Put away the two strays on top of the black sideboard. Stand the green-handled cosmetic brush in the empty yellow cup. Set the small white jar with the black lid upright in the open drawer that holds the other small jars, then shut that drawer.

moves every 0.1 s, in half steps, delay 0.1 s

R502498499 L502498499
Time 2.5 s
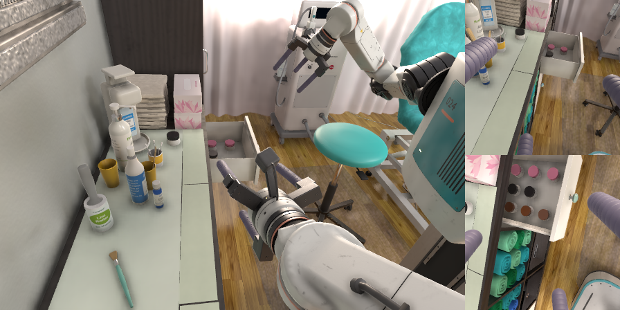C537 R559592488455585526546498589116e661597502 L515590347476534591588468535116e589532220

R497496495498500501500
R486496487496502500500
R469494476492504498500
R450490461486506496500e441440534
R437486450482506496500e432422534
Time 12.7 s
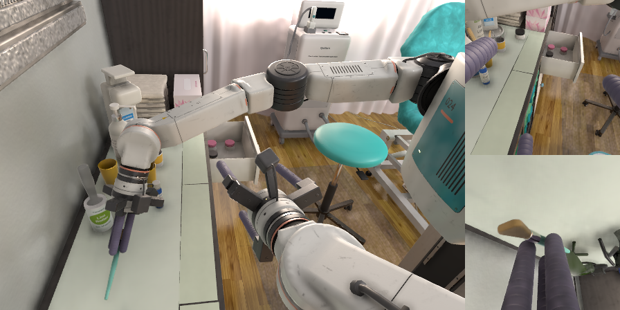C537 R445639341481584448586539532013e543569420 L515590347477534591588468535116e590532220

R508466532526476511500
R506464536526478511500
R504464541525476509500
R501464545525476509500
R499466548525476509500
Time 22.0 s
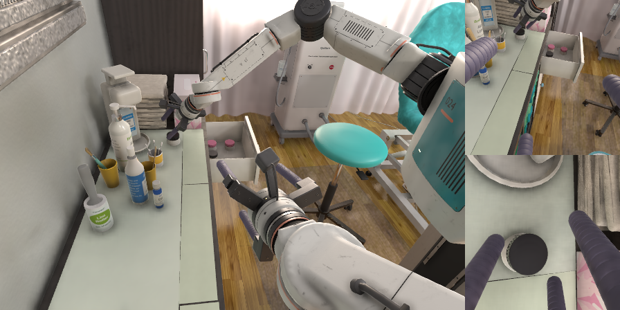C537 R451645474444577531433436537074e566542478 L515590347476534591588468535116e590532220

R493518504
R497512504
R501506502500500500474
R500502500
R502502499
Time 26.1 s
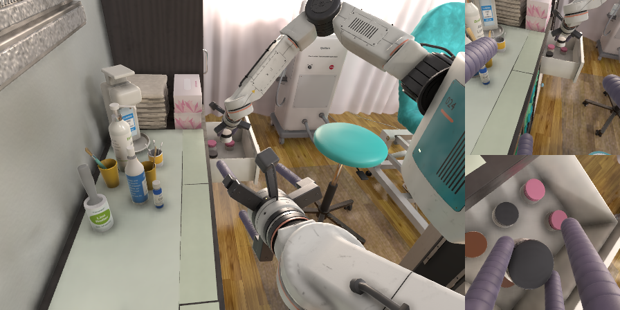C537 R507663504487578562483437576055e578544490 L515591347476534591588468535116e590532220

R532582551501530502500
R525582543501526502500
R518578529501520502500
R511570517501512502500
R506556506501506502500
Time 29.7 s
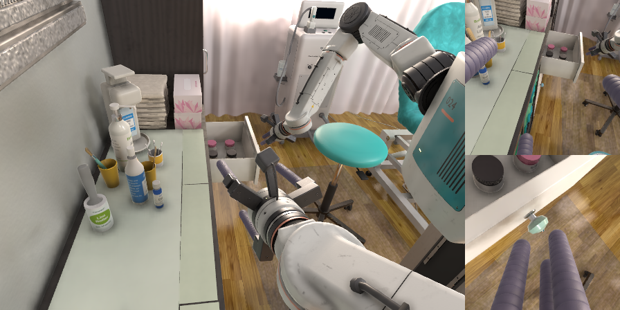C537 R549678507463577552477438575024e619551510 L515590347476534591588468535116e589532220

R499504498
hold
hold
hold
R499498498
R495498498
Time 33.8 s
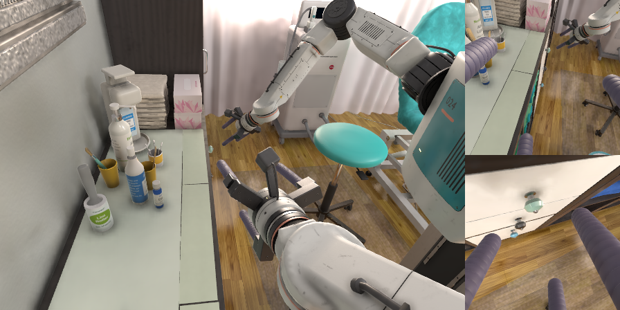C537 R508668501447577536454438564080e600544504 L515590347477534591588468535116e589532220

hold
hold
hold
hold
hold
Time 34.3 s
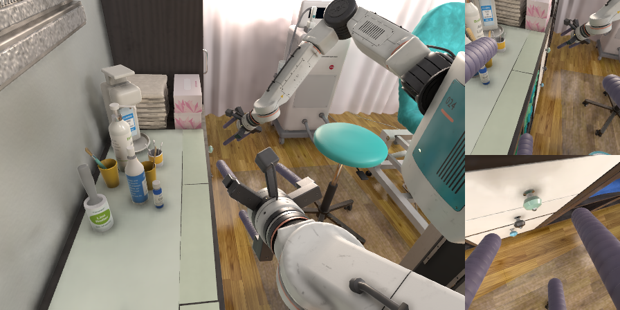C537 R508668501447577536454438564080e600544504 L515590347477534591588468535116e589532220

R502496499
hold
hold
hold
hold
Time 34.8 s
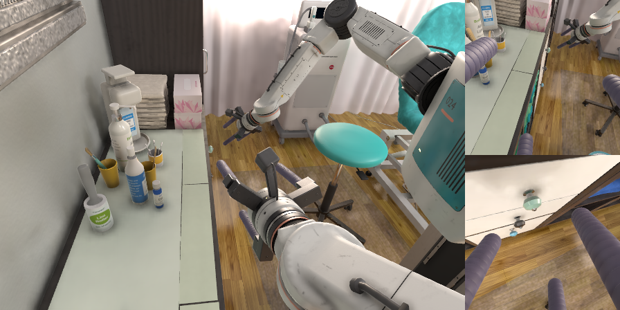C537 R508668501447577536454438564080e600544504 L515590347477534591588468535116e589532220

done
